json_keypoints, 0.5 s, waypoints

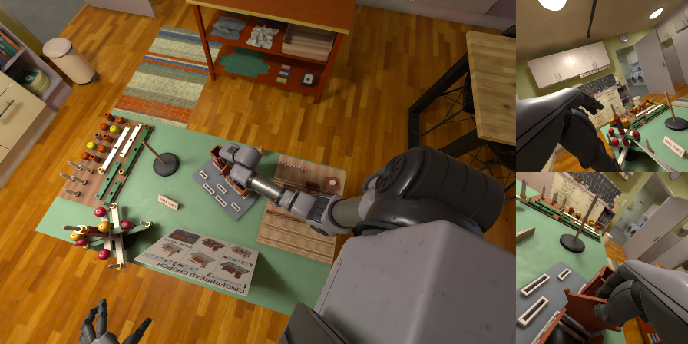R 495 -304 136, 5 0 -100, 98 -17 5, 1, tips 15 39 124, 21 55 126, 5 55 125, -12 43 55, -28 40 51. L 394 238 394, 50 -28 -82, -87 -9 -49, 96, tips 15 12 123, 26 -105 124, 5 -106 125, -16 -106 122, -40 -102 103. Base. Head -59 69. Camera 189 -48 1001, 19 -31 -93, -85 -52 0
{"right": {"points": [488.6, -303.5, 255.8, 484.8, -301.9, 135.5, 505.6, -305.6, 136.6], "thumb": [14.9, 38.9, 124.1], "index": [21.1, 55.2, 125.8], "middle": [5.0, 54.9, 124.9], "ring": [-11.8, 42.9, 55.5], "little": [-27.7, 39.9, 51.1]}, "left": {"points": [334.8, 271.0, 492.5, 343.9, 232.3, 365.3, 444.5, 242.9, 422.2], "thumb": [15.0, 12.0, 123.1], "index": [25.9, -105.4, 124.4], "middle": [5.0, -106.2, 125.3], "ring": [-16.1, -106.3, 121.7], "little": [-39.7, -102.0, 103.2]}, "base": [0.0, 0.0, 0.000], "head": [-1.023, 1.202]}

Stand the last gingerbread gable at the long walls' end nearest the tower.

{"right": {"points": [477.5, -301.3, 253.4, 474.2, -299.6, 133.0, 493.9, -303.1, 134.1], "thumb": [16.9, 55.8, 118.0], "index": [20.1, 45.1, 122.2], "middle": [5.0, 48.3, 121.5], "ring": [-11.6, 42.5, 55.8], "little": [-27.4, 39.5, 51.4]}, "left": {"points": [334.9, 271.0, 492.9, 344.0, 232.3, 365.7, 444.6, 242.9, 422.6]}, "base": [0.0, 0.1, 0.000], "head": [-1.021, 1.201]}
